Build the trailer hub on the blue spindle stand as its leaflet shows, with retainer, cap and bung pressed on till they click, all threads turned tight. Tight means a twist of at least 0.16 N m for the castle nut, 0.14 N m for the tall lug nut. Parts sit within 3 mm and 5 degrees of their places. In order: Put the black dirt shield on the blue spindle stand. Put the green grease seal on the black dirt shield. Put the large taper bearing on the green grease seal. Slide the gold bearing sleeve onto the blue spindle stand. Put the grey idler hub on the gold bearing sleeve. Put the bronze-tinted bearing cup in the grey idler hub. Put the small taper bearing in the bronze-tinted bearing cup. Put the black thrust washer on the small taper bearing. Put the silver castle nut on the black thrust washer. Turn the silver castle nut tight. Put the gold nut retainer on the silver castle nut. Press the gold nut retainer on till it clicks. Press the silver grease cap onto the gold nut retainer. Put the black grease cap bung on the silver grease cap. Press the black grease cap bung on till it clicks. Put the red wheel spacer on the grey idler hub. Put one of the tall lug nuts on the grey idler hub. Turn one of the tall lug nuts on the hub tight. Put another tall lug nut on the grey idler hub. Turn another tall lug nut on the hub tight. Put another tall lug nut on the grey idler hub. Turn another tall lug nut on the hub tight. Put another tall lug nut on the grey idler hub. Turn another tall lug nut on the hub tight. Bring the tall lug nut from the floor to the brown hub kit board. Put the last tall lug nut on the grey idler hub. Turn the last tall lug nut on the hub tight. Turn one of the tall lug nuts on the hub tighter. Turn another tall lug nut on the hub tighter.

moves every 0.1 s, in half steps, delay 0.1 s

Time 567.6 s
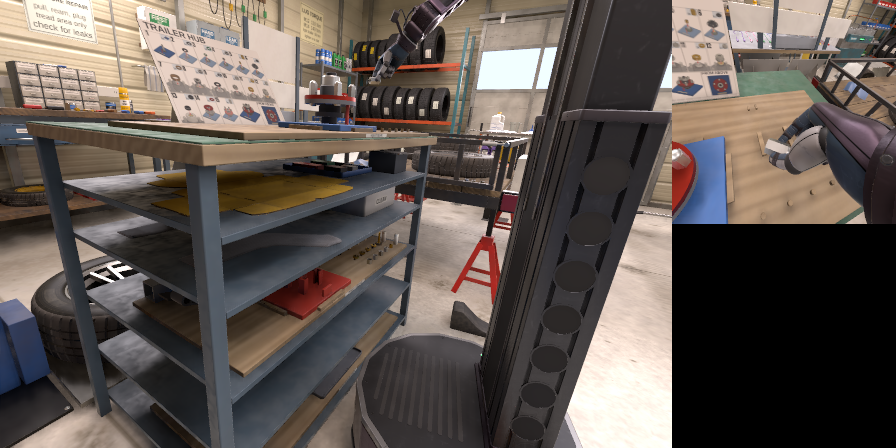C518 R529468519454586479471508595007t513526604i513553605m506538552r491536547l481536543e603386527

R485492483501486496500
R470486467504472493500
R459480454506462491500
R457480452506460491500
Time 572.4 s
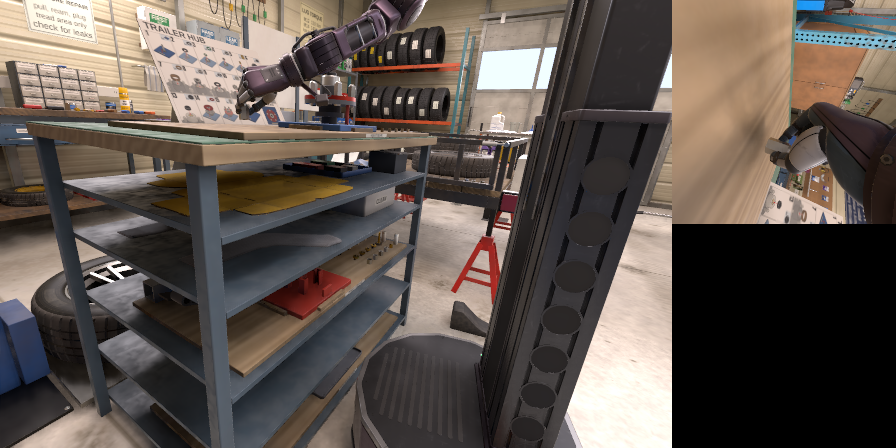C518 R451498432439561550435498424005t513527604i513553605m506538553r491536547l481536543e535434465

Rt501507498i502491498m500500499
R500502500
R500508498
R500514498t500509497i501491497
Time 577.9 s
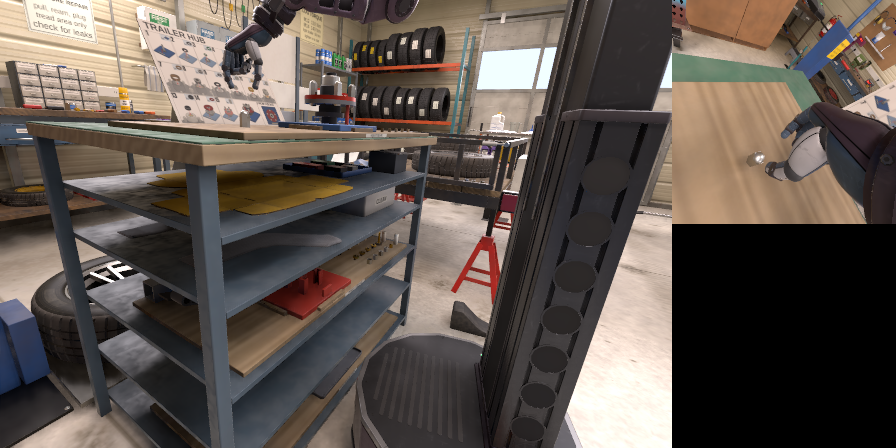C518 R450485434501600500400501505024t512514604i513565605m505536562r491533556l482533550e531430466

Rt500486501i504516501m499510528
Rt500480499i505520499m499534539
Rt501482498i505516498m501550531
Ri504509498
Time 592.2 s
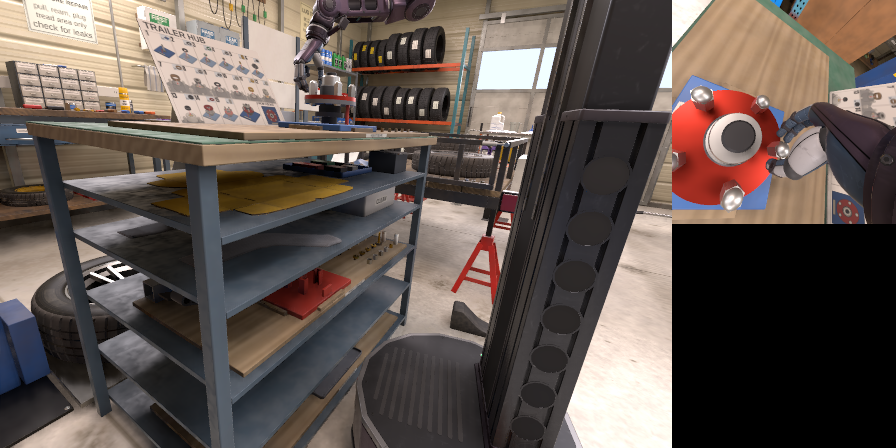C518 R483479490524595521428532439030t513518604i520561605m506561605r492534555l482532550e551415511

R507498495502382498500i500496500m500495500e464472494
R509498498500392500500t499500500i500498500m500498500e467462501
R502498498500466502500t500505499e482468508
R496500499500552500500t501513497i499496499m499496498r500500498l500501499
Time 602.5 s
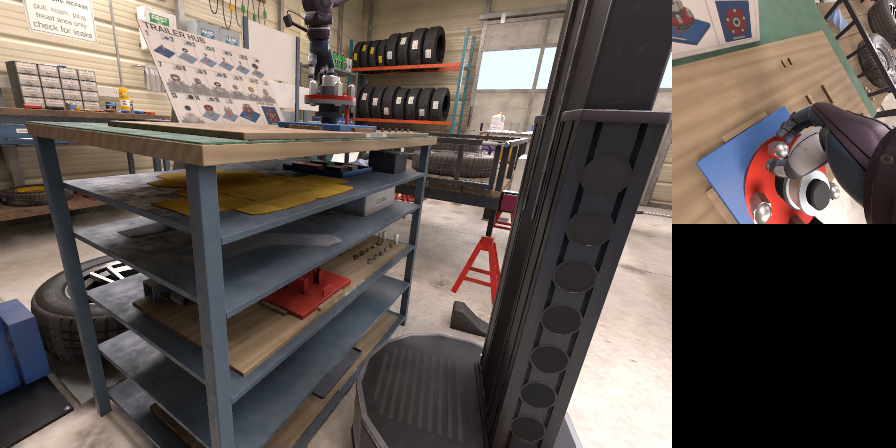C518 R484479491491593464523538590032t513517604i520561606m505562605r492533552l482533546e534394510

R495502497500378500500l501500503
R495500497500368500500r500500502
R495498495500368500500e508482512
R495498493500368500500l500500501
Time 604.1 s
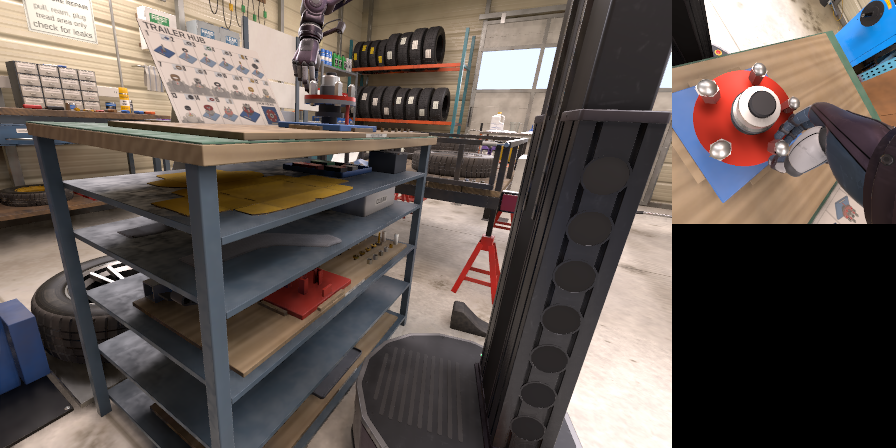C518 R483479490506593537487538408020t513523604i521556606m505555605r492534556l482533550e534393510

R495500503502610500500t501513496i498491497m500494497r500500497
R495500505502630500500t501510497i499493498m500496499l501500498e507478514
R495500505502632500500t502511497m499494498r499500498l501500498
R495498505502634500500t502512496i499492497r499500498e510484512
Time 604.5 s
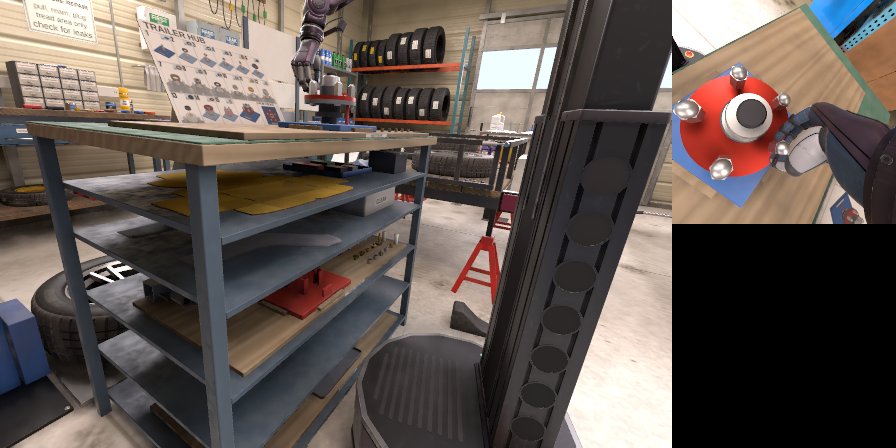C518 R483479490522592531447538424017t512525604i520554605m506555604r492534553l482533548e535392512

R497498505500634502500t502513496m499493498r500500498l500500498
R499498506502634502500r500500498l500500498
R501498506502634500500i498492498m500494498r500500498
R501498506502634500500e500508498
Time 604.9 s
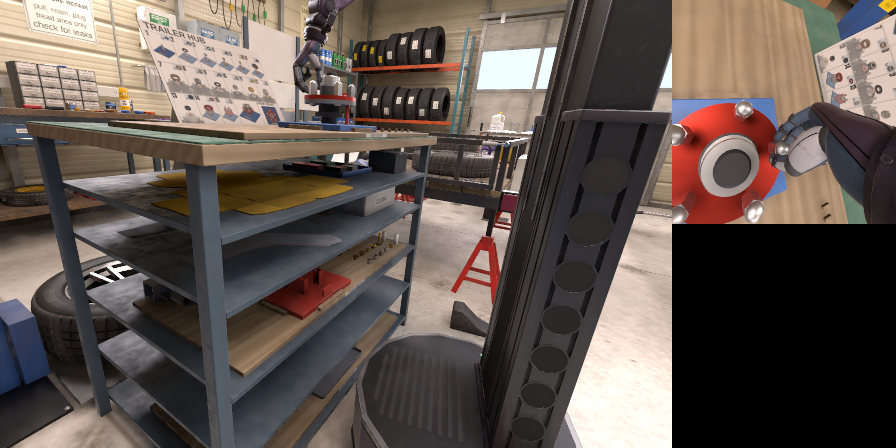C518 R483479491538593503408538492016t513525604i521553605m505554604r492534551l482533546e537390514

R503498505500634500500r500501498l500501498
R505498503500632502500
R505498503500632500500t501511496i499494498m500496498e494516490
R506498501500632500500t500507498i499496499m500498499e486508487
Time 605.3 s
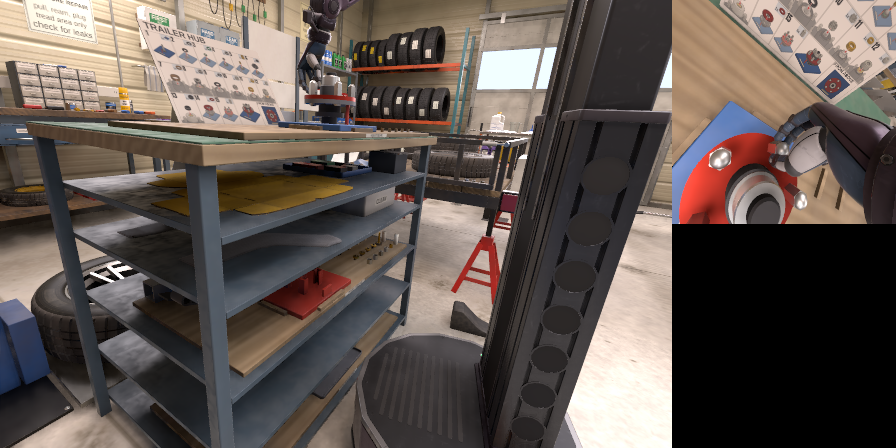C518 R483479491527593473434538565016t513524604i520553605m505554604r492534548l482534544e538392514

R506498499500634500500t500503500i500499500m500499500
R507498497502622500500t501500500i500501500m500501500e487510485
R505498497500544498500t501498500i500503500m500503500l500500501
R498498498500454498500t502496500i500505500m500505500
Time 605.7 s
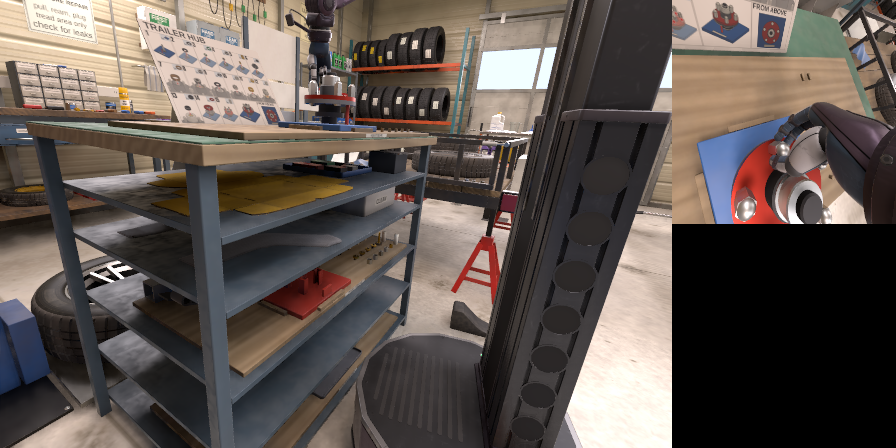C518 R484479491498593463505537593019t511523604i520554605m505555605r492535548l482534543e535395511

R495500497500390500500t501495500i500507500m500505501r500500502l500499502e508482512
R493500494500370500500m500504501r500499505l501498503
R495498493498366500500l500499504
R495498493498368500500r500500503l500500503e508480512
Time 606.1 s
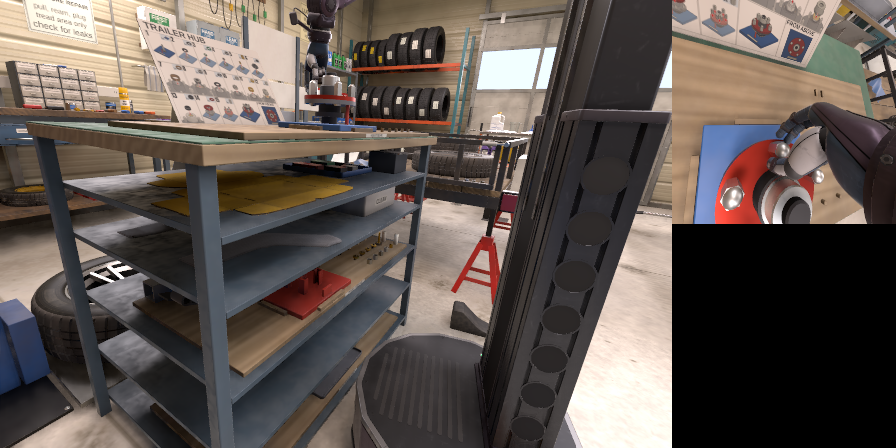C518 R483480491516593466462537585029t513518604i520560605m505560605r492534550l482533546e536392512

R498498491500366500500r500500503l500500502
R498498491500368500500r500500502
R500498490500368500500r500500502l500500501
R502498490498368500500l500500501
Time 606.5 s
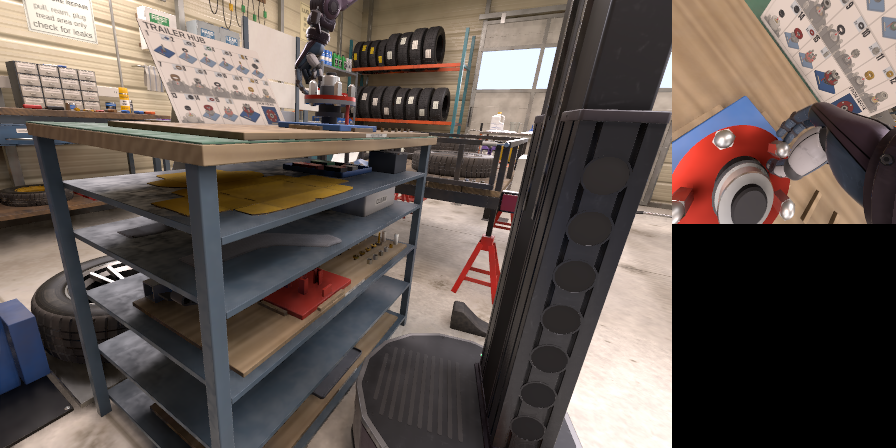C518 R483479491537592490411538526031t513517604i520561605m505561605r492534555l482532549e536389513

R504498491500366500500
R504498491500366500500t500504500i500496500m501495500e493510492
R506500491500366500500i500495500e494516490
R506500493500368500500t500504500m500495500e492520488
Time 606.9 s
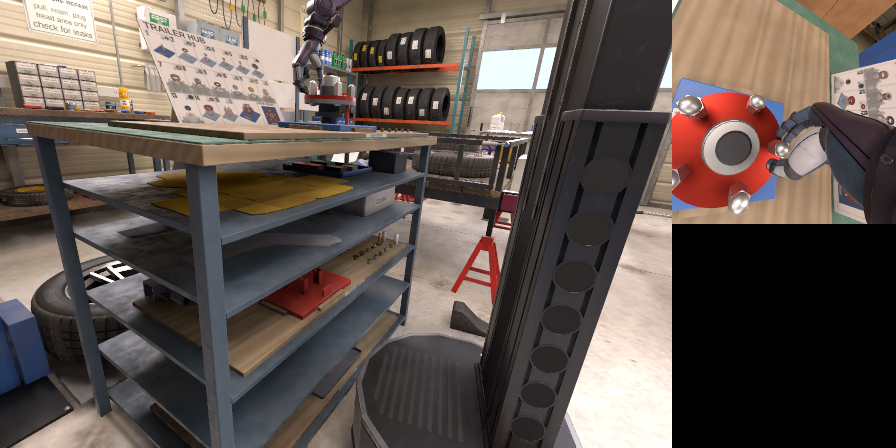C518 R483479491532592521423538449029t513518604i520561605m505560605r492534556l482532550e536390513

R507498495498368500500t500503500i500496500m500497500e491520486
R509498496498372500500t500503500
R505498497500410500500t500501500i500499500m500498500
R505500497500454500500t500508498i499496499m500495498r500500499l501501499
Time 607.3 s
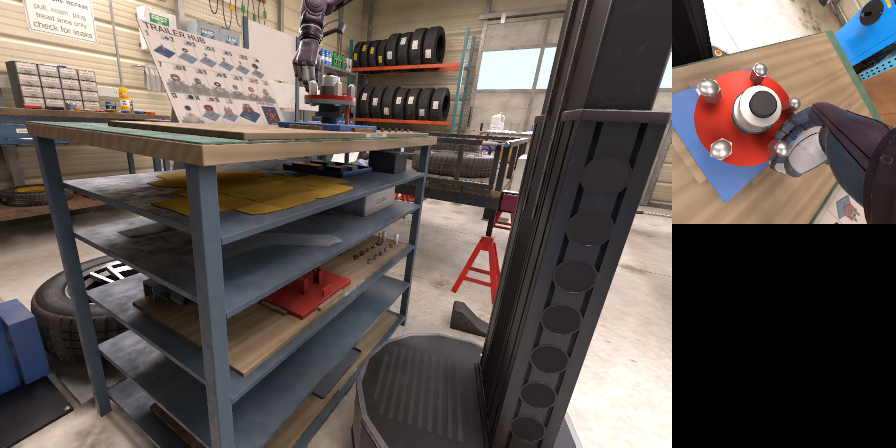C518 R483479490506593537487537408020t513522604i520555605m505555605r492534556l482532550e534393510

Rt501514496i499493498m500492497r500500497l501500498
Rt500511497i499495498m500494497l501500498
Rt501511497i499495498m500493497l500500498
R500498498502522500500t501514496i499494498m499491497r500500498l500500498
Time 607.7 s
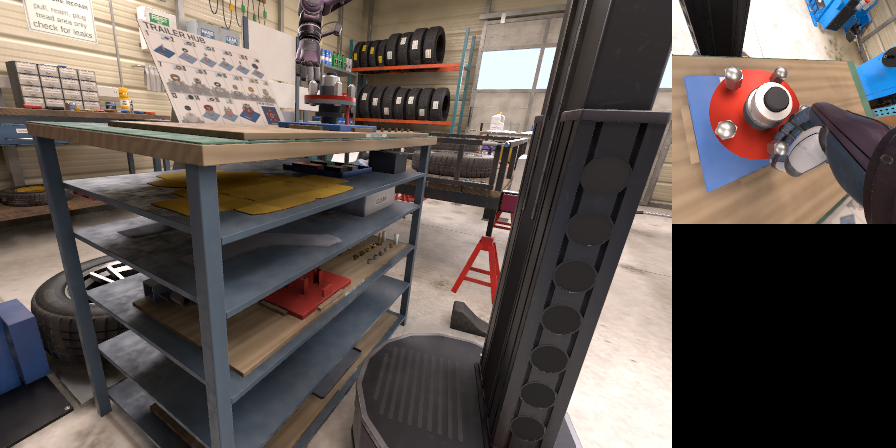C518 R483479490498593537506537407017t513524604i520553605m505554605r492534553l483533548e534394510

R498498500502568500500t502516495i499493498r500500498l500500498
R496500501502608500500r500500498e511484515
R496500501502630500500i499493498r500500498l500501498
R496500501502634500500r500500498
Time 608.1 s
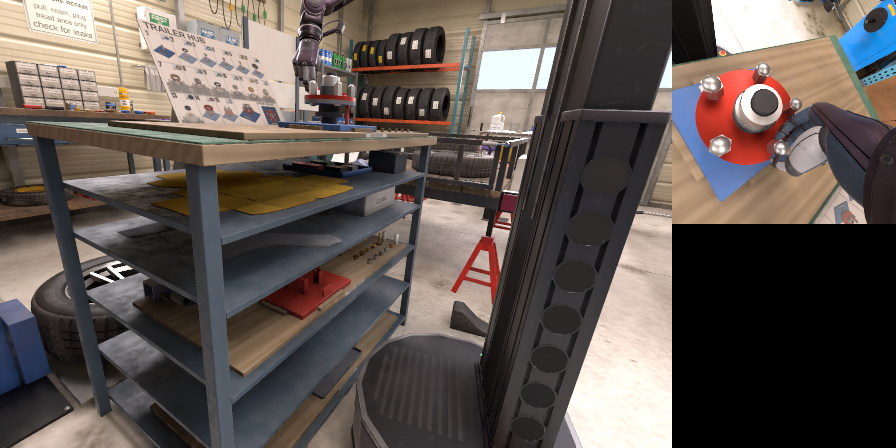C518 R483479490511593536473538411015t512525604i520553604m504552605r492534551l482533546e535393511

R498498502500634500500
R499498504500634500500t503514496i499493499r500501498l500501499
R499498504502634500500t503513496i499494499m501495498l500501499e510496508
R502500502502634500500t502511497i499495499l500501499
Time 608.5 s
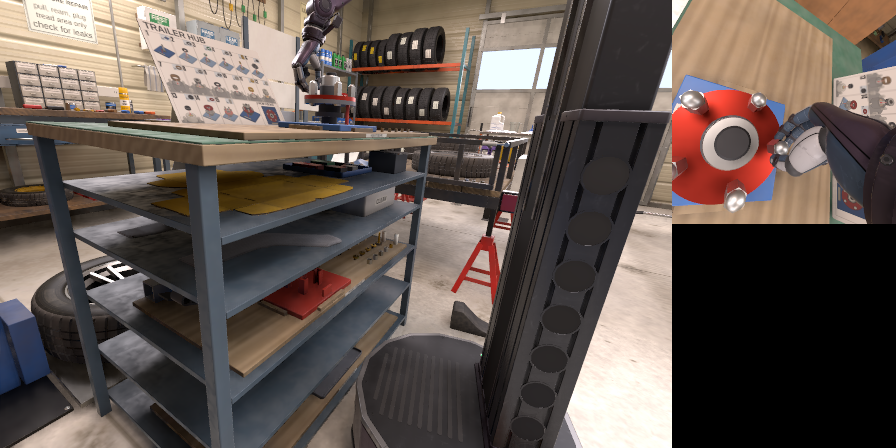C518 R483479491535592515416538462014t512525604i520553605m504551605r492534549l482534544e536390513

R502500502502636502500t502508498i499496499m501497499r499501499
R504498501502634502500t502505499i499498499m500498499e502514498
R504498501502636502500t503504499
R504498499502634500500t503503500i499499500m500499500r500500501l500499501e494514490
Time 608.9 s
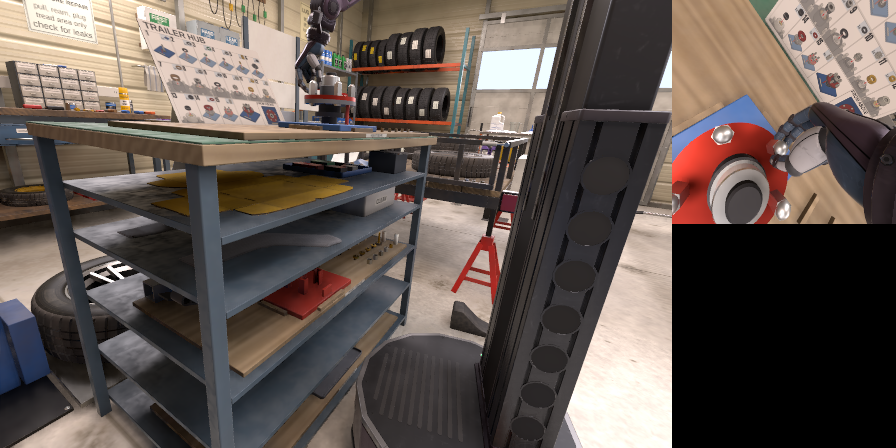C518 R483479492534592484417538540015t511524604i520553605m505552605r491535548l482535543e538391514

R504498499500634500500t503504499i499498500r500500502l500499502e488512487
R504498499500634500500t502503500i500499500r500500501l500500501e483508484
R505498497502634502500t500501500i500500499m500500499r500500499l500501499
R503498497502590500500t500498500i500502500m500502500
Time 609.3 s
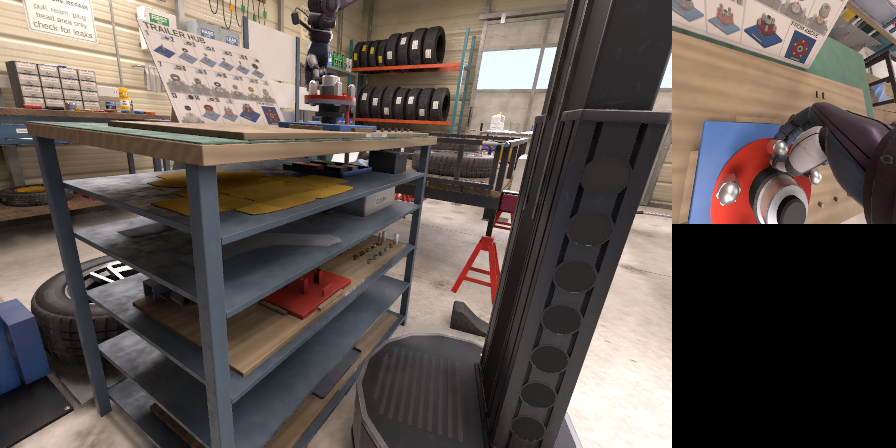C518 R484479491510592463477538590017t512524604i520554605m505552605r491535549l482534545e536394512

R497500497502500500500t500497500i500504500m500504500
R492500498500418500500t501494499i500507500m500508500r500500501l500500501e501486506
R493500496500376500500t501495500i500505500m500508500r500499504l501498502e509478514
R495498495500370500500t501497500m500505500r500499503l501497503e509478514
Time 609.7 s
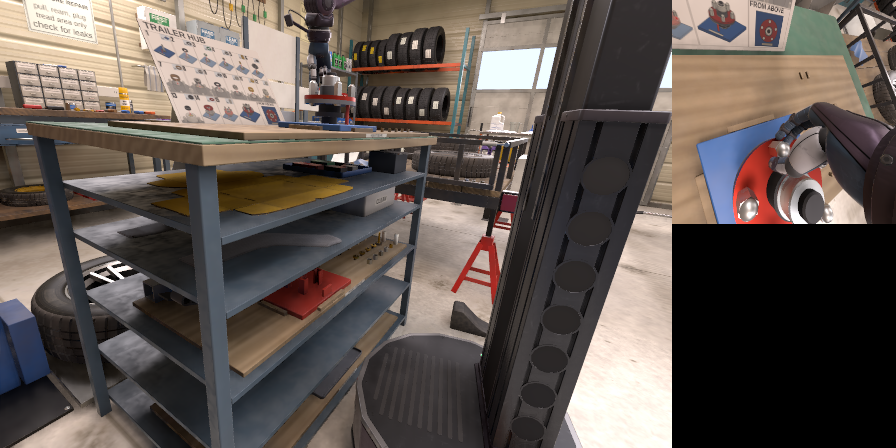C518 R483480491505593463490537592025t511520604i520558605m505557605r491535548l481535543e536394511

R497498493500368500500r500499505l501499504
R497498493498368500500i500501500l500500503
R498498491498368500500r500501503l500500502e503480507
R498498491500368500500r500500502l500500501
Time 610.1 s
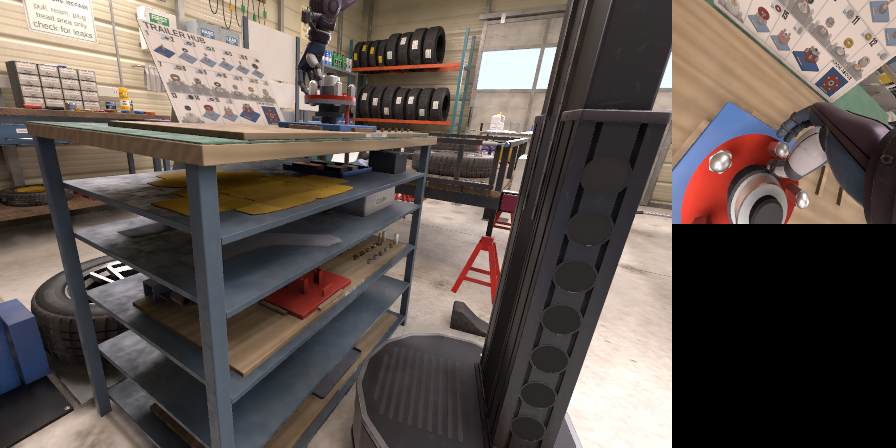C518 R483480491532593479424538552032t512517604i520561605m505562605r492534553l482533548e537391513

R500498490500368500500l500500501
R502498490500368500500l500500501
R504498491500368500500
R506498491500368500500t501505500i500496500m500495500
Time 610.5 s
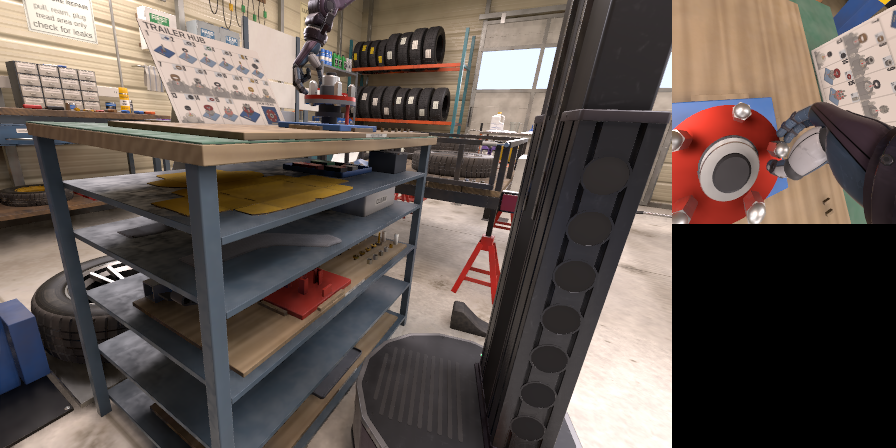C518 R483479491537592510411538476032t512517604i520561605m505562605r492534555l482533549e536389513

R508500491498366500500
R508498493498366500500t501505500i500496500m500495500e489518485
R507500495500366500500t500504500i500496500m500496500e485514483
R505498497500408500500t500501500i500501500m500499500
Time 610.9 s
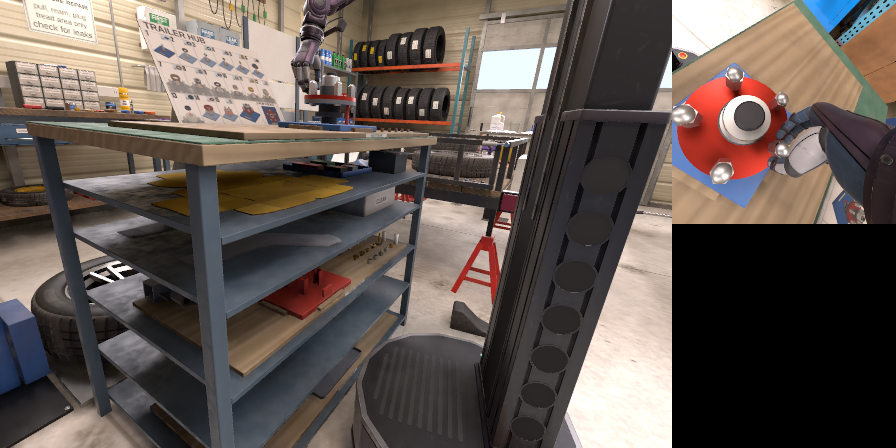C518 R483479490517593534459538417023t513521604i520557605m505557605r492534555l482533549e535393512

R500500498500500500500t500506499i500498500m500497499r500500499
R496498499500582500500t501513497i499495499m500495498r500500497l501500498
R496500501502624500500t501517494i499492498m500493497e509480514
R496498501502632500500t502516495
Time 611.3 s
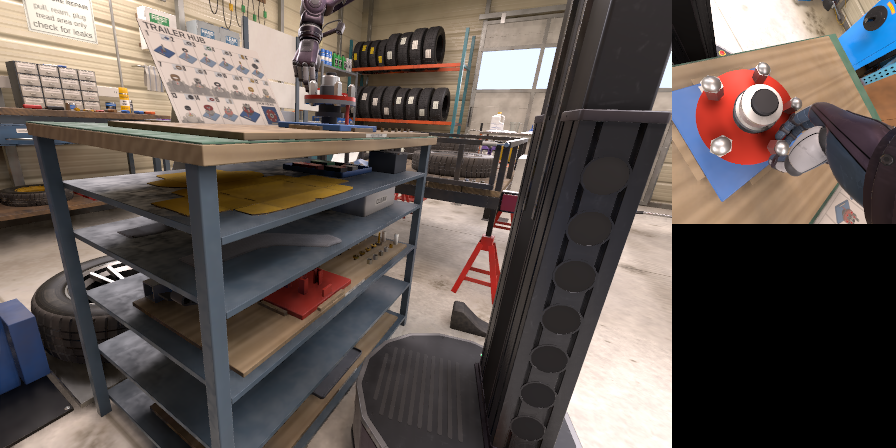C518 R483480491512593536473538411018t512524604i520555605m505554605r492534554l482533549e535394511

R496498501502632500500t502517495i499492498m500491497r500500498l501500498
R498498502500632502500r500500498
R497498503500634502500t503517495r500500498l500500498
R499498504500634500500i499494498r500500498l500500498e500492502
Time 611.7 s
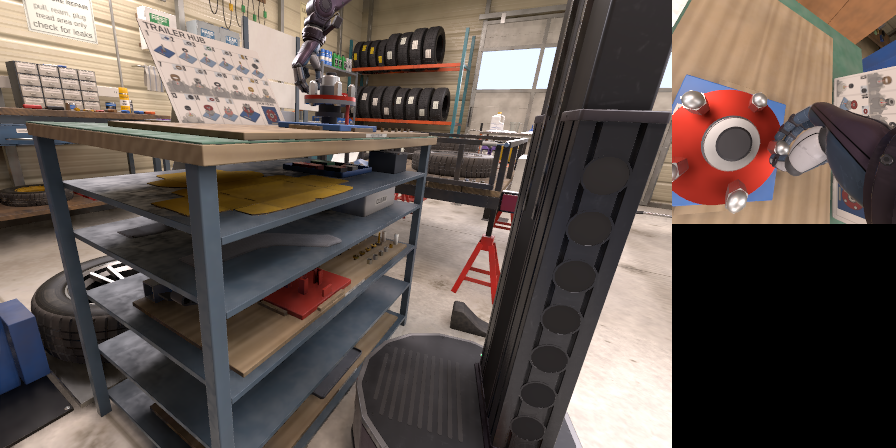C518 R483480491536593511412538472017t512525604i520554605m506554605r492533551l483533546e536389513

R501498504500634500500t502514495i499495498m499493497r500500498
R501498504502634500500t502511497i499497499m499495498r500501498l500501498
R503498505502634500500t501509498i499498500r500501498
R503498503500632500500t502511496i499497499m500494498e492516490
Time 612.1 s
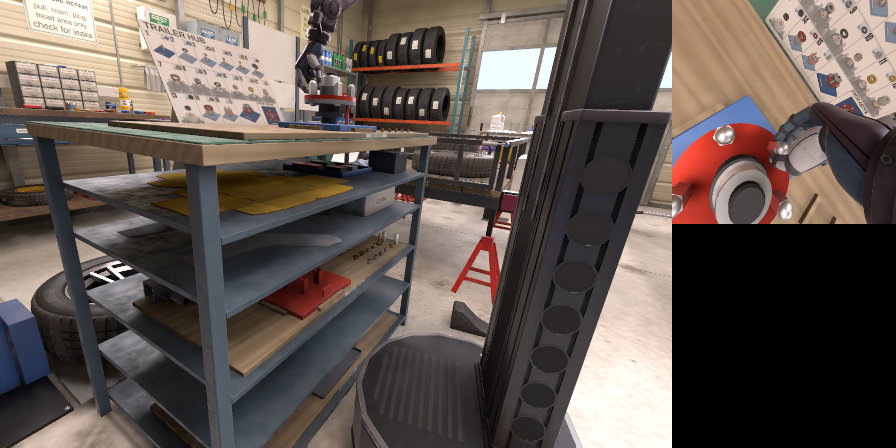C518 R483480491534593483417538541016t513524604i520553605m505554605r492533549l482533544e537389513

R505498503500634500500t502514496i499495499r500501499l500501499
R506498501500634500500t501508498i500497499m500496499
R508498500500634498500t500501500i500501500m500499500r500500501l500500501e489518485
R507498497500614498500t500498500i500503500m500502500r500499501l500499501e487512485
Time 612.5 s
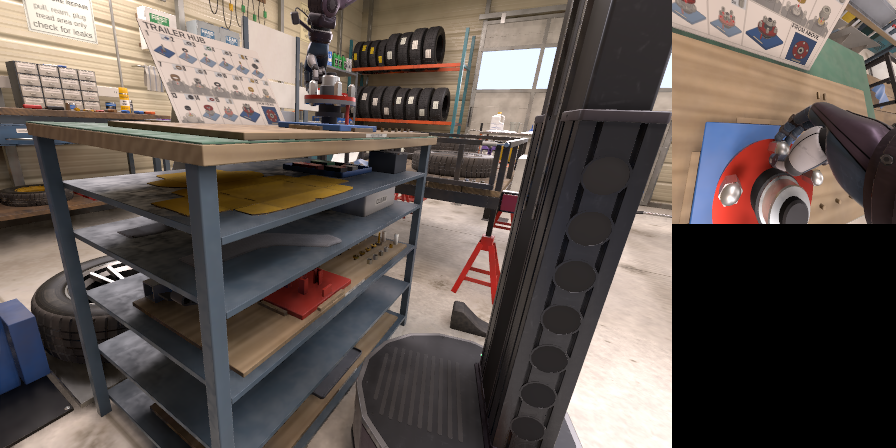C518 R483480491509593464476537590016t513524604i520553605m505554605r492535548l482535543e536393512

R505498497500568498500t500496500i500505500m500504500
Rt500494500i500507500m500506500r500500501l500500501
R503500497500504500500i500505500m500506500r500500503l501499502
Rm500504500r500499503l501499504
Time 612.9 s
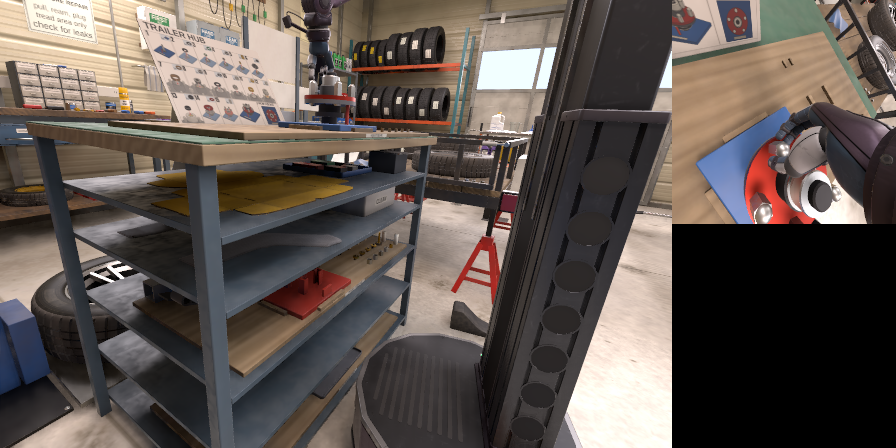C518 R483479491491593464524537590025t512520604i520558605m505558605r492534549l482534544e534394510

Rm500501500r500499503
R500498498500494500500l500500503
R498500500500456500500r500500502l500500502
R496502499500410500500
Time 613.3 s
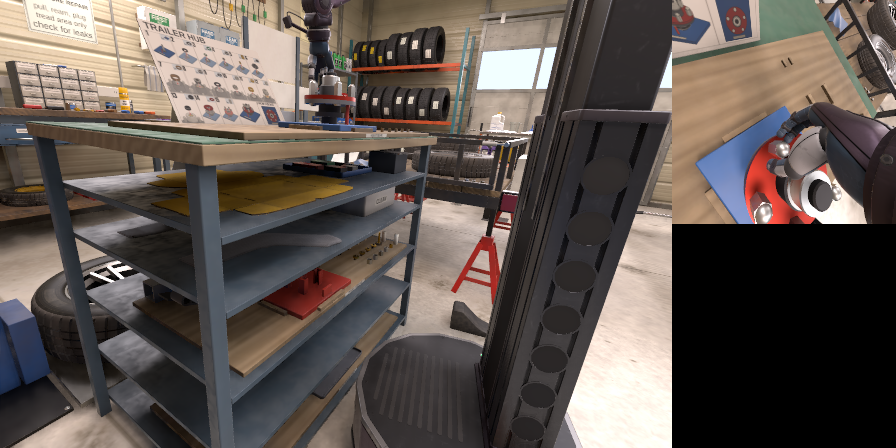C518 R483480491491593464523537590031t512517604i520561605m505561605r492533553l482533548e534394510

R497502497500378500500l500500501e511484515
R495500497500368500500r500500501l500500501
R495498493500368500500e506478511
R495498493500368500500
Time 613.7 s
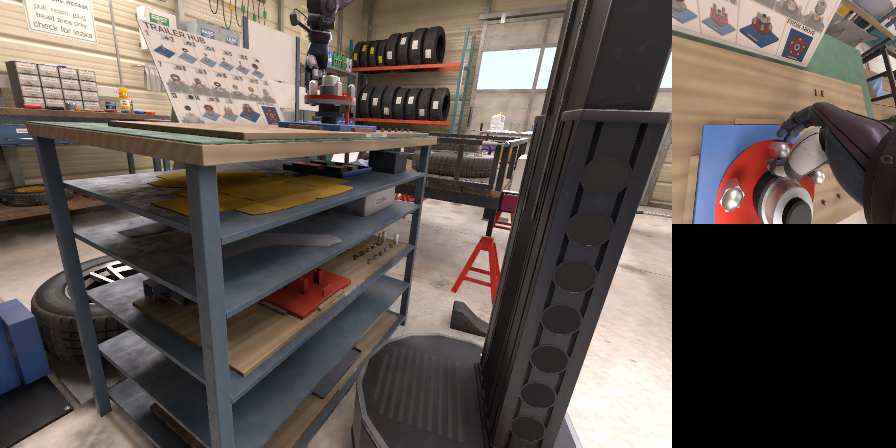C518 R483480491516593466462537584031t512517604i520561605m505561605r492533554l482533550e536392512

R498498491498368500500r500501501
R498498491498366500500e501486504
R500498492500366500500e494486499
R502498490500368502500
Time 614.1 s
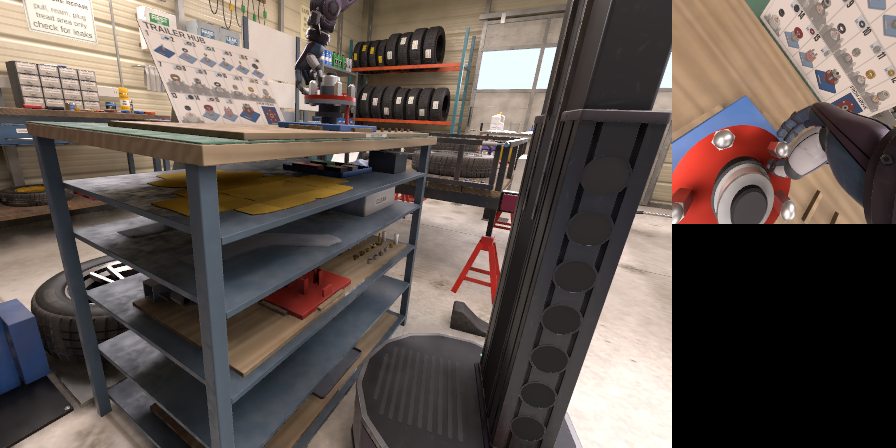C518 R483480491537592489411538525031t512517604i520561605m505561605r492534555l482533550e536389513

R502498490500368502500
R504498491500368500500t500505500i500497500m500496500
R506498493500366500500
R508500493500366500500t500505500i500497500m500496500
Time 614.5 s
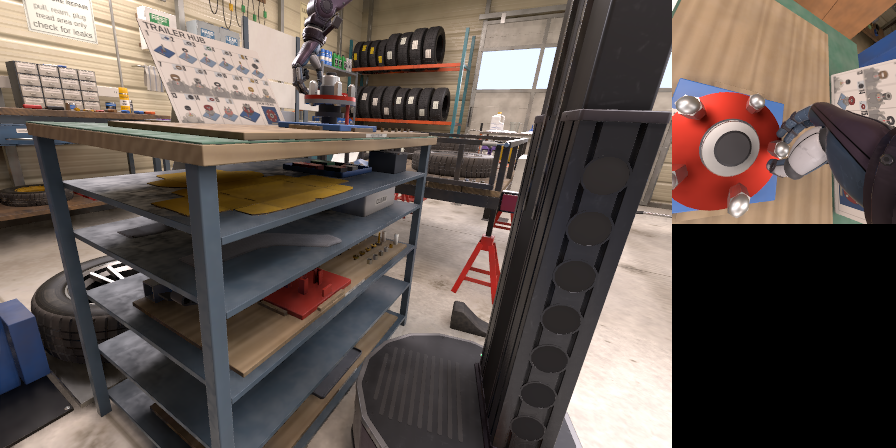C518 R483480491532593520422538449030t512518604i520560605m505560605r492534555l482533550e536390513

R507500495500366500500t500504500i500497500m500496500e491520486
R509500496500376500500i500497500
R505498497500454500500i500497500
R498500498500546500500t500503499i500501500e503492505
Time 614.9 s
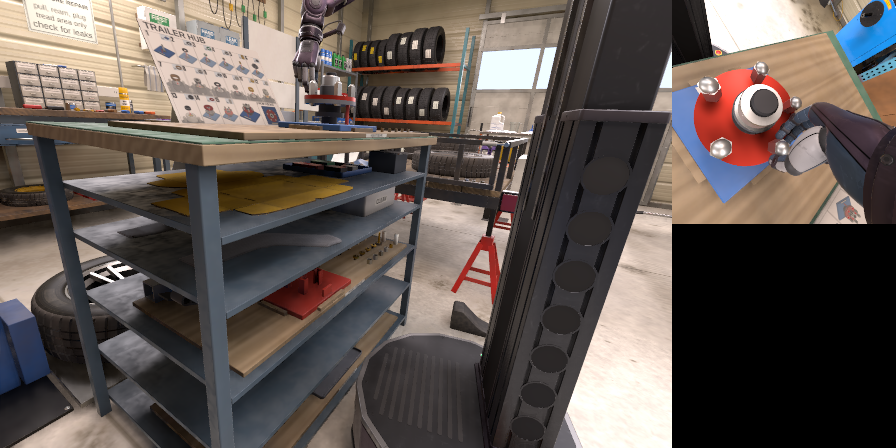C518 R483480491505593537487537408020t512524605i520557605m505555605r492534555l482533550e534394510

R496498501502610500500t501510497i500498499m500496498r499500498l500500498
R495498503502630500500t502516494i499494498m500493497
R496498501500634500500t502516495r500500497l501500498
R498498502500634502500i499493499m500493498l501501498
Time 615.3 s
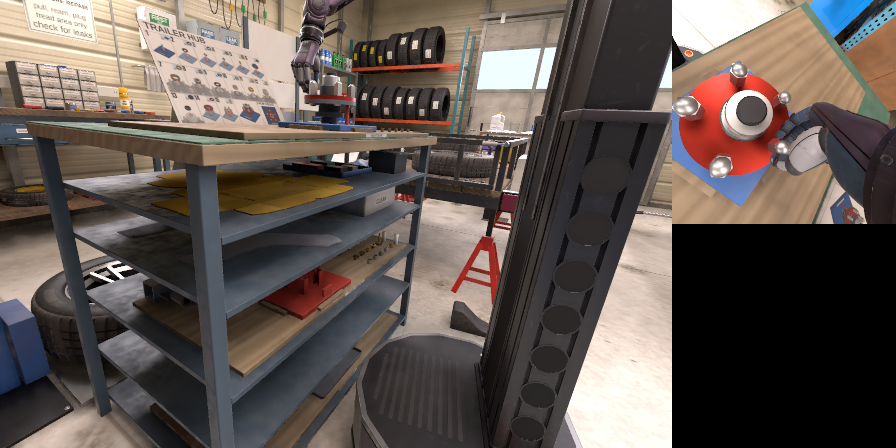C518 R483480491522592531447538424015t511527603i520556604m505554604r491534554l482533549e535391512

R498498502500634502500t503514496r500500498e510492510
R498498502500632502500r500500498l500500498
R500498502500632500500r500500498l500500498
R500498502502632500500t504512496i499496499m500496498r500500498
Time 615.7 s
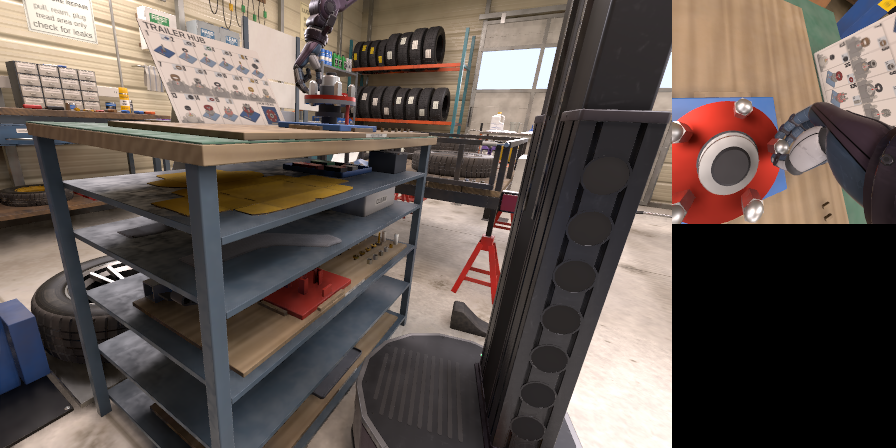C518 R483480491538593503408538492014t511527604i520554605m505553605r492534551l483534546e537390514

R502498502502634500500t504510497i499497499m500497499r500500498l500500498e499516496
R502498502502634500500t504508498i499498499m500498499r500501498
R502498502500632500500t503507498l500501499e492514490
R502498500500632500500t503506499i500498500m500499500e488510487
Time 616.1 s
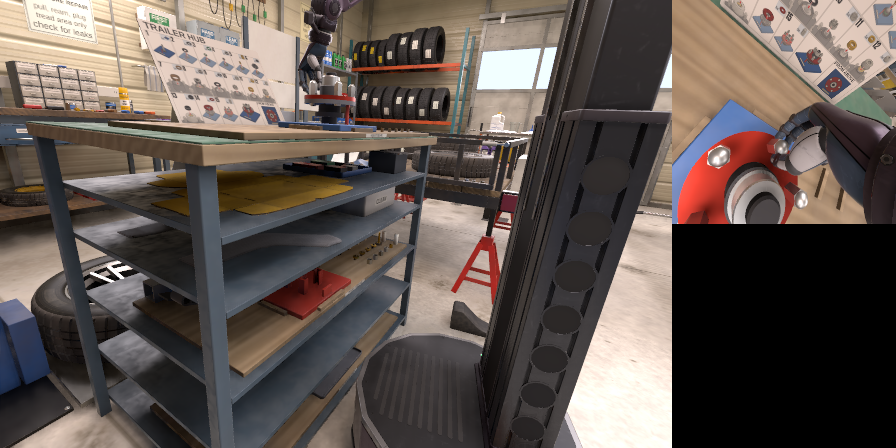C518 R484480491527593473434538565015t511526604i519555605m505552604r492534549l482533544e538392514

R504498501500634500500t501503499i500499500l501500500
R504498499502622498500t501500500i500501500m500501500r500499501l500499501e483512482
R500498500502548498500t501498500i500503500m500503500
R494498499502454500500t501496500i500506500m500506500
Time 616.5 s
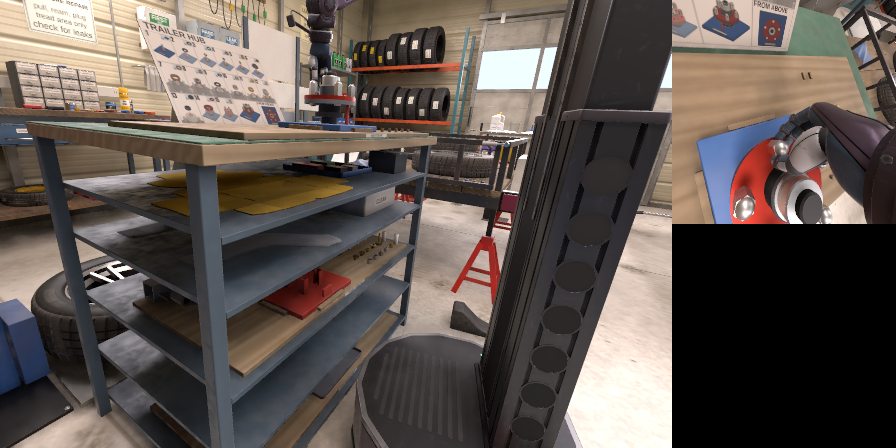C518 R484480491498592462505538592017t510524604i519555605m505552604r492534549l482534544e536395511

R492498498500390500500t502494500m500507501r500500502l500500501e508484512
R495498497500370500500t502494500l500500503e509480514
R495498495500366500500t502497500m500503500r500501504l500499503
R498500491500368500500t501499500r500500503l501499502e504484509
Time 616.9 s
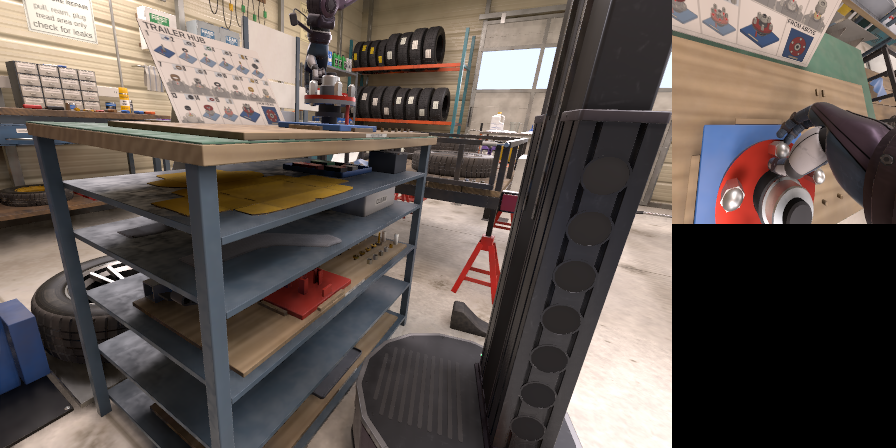C518 R483480491516593466462538584029t512518604i519560605m505560605r492534551l482533546e536392512

R496498491500368500500r500500503l501499502e503482507
R498498491500368500500l500500502e496484501
R500498492500366500500r500500502e500488502
R502498490500368502500e498496500
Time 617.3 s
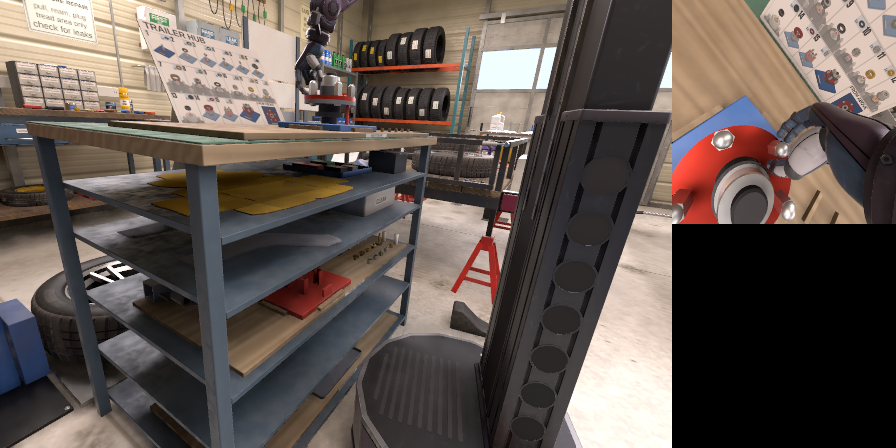C518 R483480491537592490411538526031t513517604i519561605m505561605r492534554l482532549e536389513

R504498491500368502500e497506497
R504498491500368500500t500505500i500497500m501496500
R506500491500366500500
R508500493500366500500i500497500m500496500
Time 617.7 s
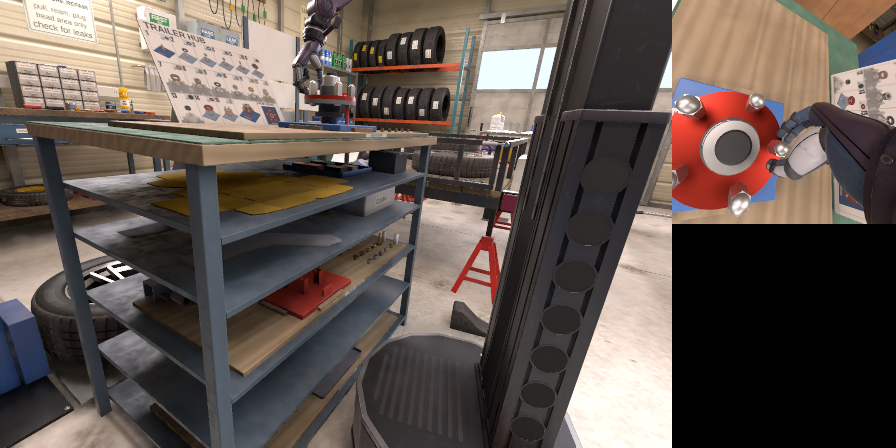C518 R483480491531593521423538449029t513518604i519560605m505560605r492534555l482532550e536390513

R507498495500366500500t500504500i500497500m500496500
R507498495500372500500i500497500e485514483
R507498495500410500500i500497500
R503498497500456500500t500505499i500499500m500498499r500500499
